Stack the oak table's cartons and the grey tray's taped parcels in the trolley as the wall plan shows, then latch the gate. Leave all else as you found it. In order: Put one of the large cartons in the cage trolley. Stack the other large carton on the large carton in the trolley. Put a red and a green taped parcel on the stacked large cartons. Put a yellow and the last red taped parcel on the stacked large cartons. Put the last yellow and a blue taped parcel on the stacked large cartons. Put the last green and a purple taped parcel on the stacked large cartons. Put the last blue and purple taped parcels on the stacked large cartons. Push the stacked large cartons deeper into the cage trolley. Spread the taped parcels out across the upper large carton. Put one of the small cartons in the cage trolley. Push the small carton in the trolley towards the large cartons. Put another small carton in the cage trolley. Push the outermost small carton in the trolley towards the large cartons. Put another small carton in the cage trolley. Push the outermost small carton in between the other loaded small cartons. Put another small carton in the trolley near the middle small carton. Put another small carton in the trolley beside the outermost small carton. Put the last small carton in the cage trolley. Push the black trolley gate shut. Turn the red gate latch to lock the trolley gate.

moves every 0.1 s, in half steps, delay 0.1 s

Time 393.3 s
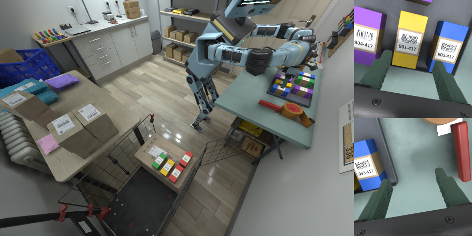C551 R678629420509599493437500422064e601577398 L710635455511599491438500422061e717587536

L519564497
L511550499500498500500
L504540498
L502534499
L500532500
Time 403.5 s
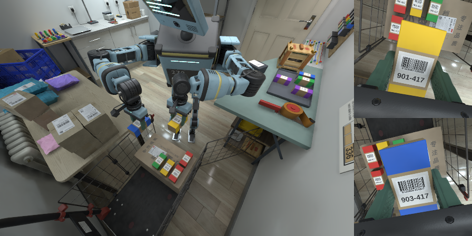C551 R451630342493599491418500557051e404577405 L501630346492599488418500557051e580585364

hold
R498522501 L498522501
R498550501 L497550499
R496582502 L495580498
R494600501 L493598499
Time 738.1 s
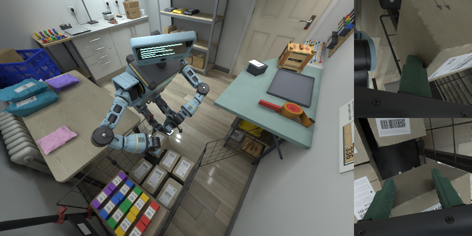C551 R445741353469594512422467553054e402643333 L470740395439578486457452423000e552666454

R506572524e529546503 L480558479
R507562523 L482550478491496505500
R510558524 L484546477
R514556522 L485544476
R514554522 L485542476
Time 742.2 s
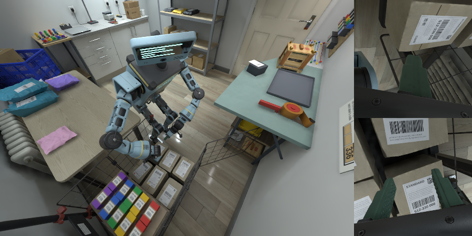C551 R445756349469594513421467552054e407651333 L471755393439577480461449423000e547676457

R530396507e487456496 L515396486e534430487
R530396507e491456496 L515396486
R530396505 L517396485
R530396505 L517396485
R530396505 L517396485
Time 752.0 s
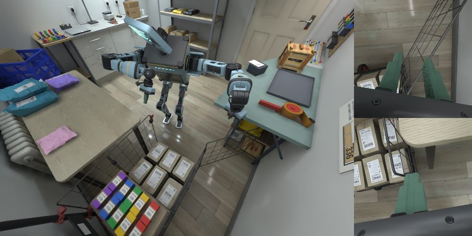C551 R438666421473584453418506557000e380608469 L587658369517598512555500416030e594615437

hold
L510516493502506499500
L524534485501514497500
L537556476502520495500
L547570469504526494500
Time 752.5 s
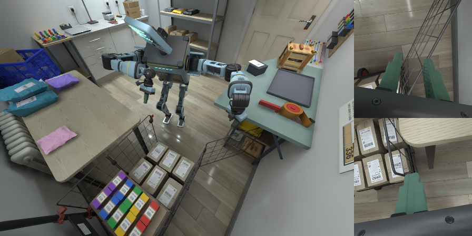C551 R438666421473584453418506557000e381608469 L591663367519597511549500413030e593616437

L548576466504528494500
L544574471502524495500
L530568480501516497500
L514558493499508498493
L499544512498496501500
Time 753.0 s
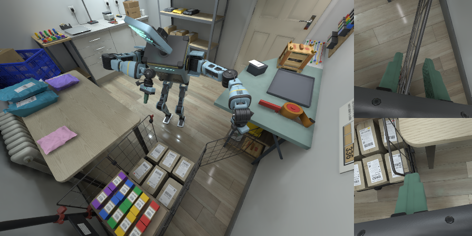C551 R439666421473584453418505557000e381608469 L602683360526596509530501405030e589624432

L489530531499484503490
L477514548497474504500
L470504560497466504500
L467498562497462504500
R500500500500502500500 L461500560498462505500e538496539
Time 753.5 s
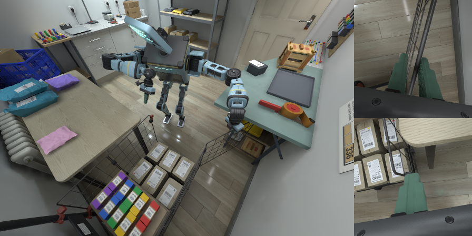C551 R439666421473584453418506557000e381608469 L597688371521597512550500413017e598626439

L458500558496464506500e534496536
L454500555496464505500
L450500551497462504500
L447500545497462504500
L443500543496464505500
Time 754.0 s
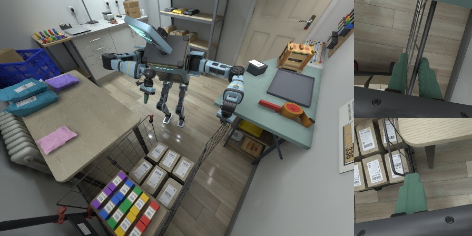C551 R439666421472584453419506558000e381608469 L584688386513598514577499436017e606627448

L441500539496464505500
L440500535496464505500
L437500530496464502500
L434500525496462502500
L432500521495464503500e492492488
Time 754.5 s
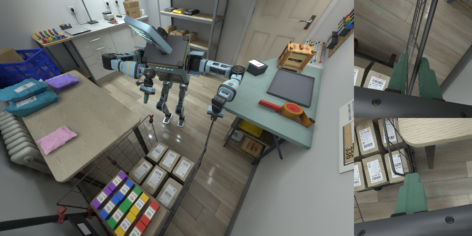C551 R439666421472584453419506558000e381608469 L567688396505599513594500465017e609628451

R501504502 L432500517494464501500e490488485
R501508502 L431500511494462501500
R502514504 L431500506494464501500
R503520505 L431500502496464500500
R505528509 L430500495496464500500
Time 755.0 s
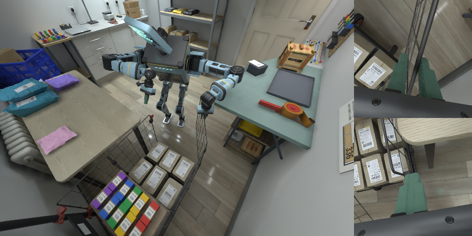C551 R439669422472584453419505558000e381610468 L546688399500600508600499503017e603625445

R507534510 L430500491494464501500
R507538510 L430500486493462499500e458486461
R507540510 L433500483495464498500e453482461
R508542512 L434500477495464498500
R508540512 L437500474495464498500
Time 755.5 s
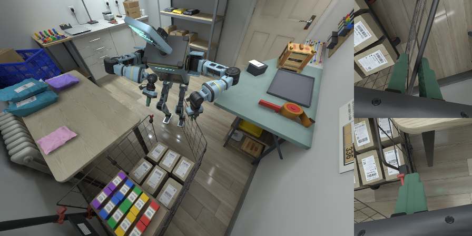C551 R441678424472584453419506558000e382614466 L529688395500600503594499533017e594622436

R508540512e507518492 L439500468495464498500
R506540512e512514492 L442502465495464498500
R506540512 L443502459494462496500
R507538510 L447500458495464496500
R506532508 L451498458496468497500
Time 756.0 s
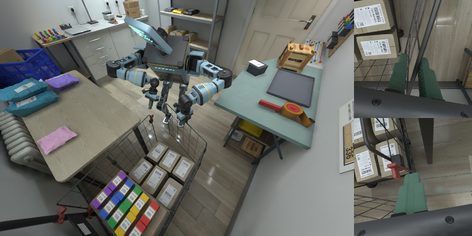C551 R443689427472584453419506558000e385620464 L513688386502600498577499564017e578621426

R504524507 L460500462496472497500
R503514505 L471500470496478497500
L479500477496484497500
L486500482497488499500
L490500485499490498500
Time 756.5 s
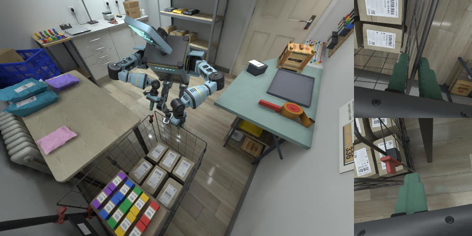C551 R443693429472584453419506558000e386624463 L504688377505600497561500579017e565621421

L493500490500494500500
L496500493
L498500496498498501500
hold
hold
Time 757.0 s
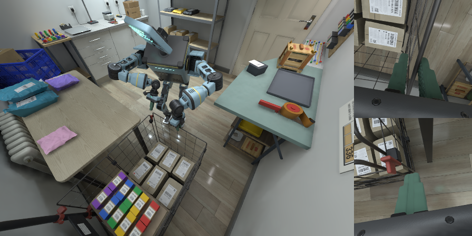C551 R444693429472584453419506558000e386624463 L502688375505600496557500582017e562621420

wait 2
L499500498
L497500495499498498500
L497502495501496497500
L497502495502496499500
L497500495500496500500
L497500495
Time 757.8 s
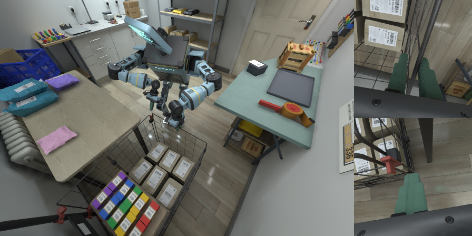C551 R443693429472584453419506558000e386624463 L502688374506600497555499583017e560621420

L495500496498498501500
L495500496500498500500
L500500500500500500500
hold
hold
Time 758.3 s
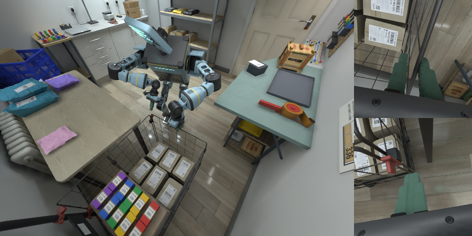C551 R444693429472584453419506558000e386624463 L502688373506600497554499584017e559621419

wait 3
R499500498
R495504489
R492508480
R488512468
R489514461
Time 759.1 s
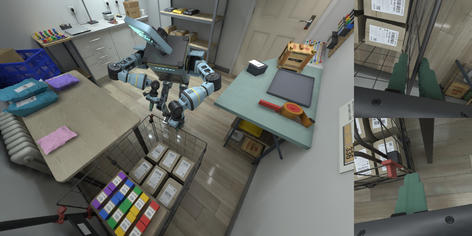C551 R442694426472584453419506558000e385625463 L502688373506600496554500584017e560621419

R498510465
R511504474
R519500481
R521498485e524496490
R524500485
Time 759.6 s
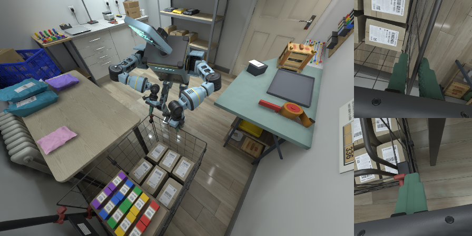C551 R443696418472584453419505558000e388627462 L502688373506600496554500584017e559621419

R525502483 L500500500500498500500
R525504483
R524508485
R522510486
R522514486
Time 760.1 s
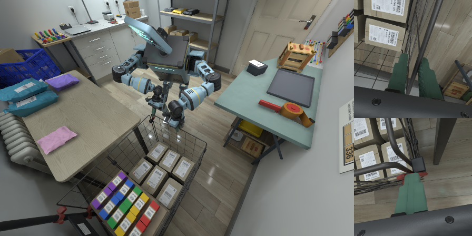C551 R450697414472584453419505558000e395628459 L501688373506600496553500585017e559621419

R520518487
R519520488
R513520491
R511520495e512506496
R509522495
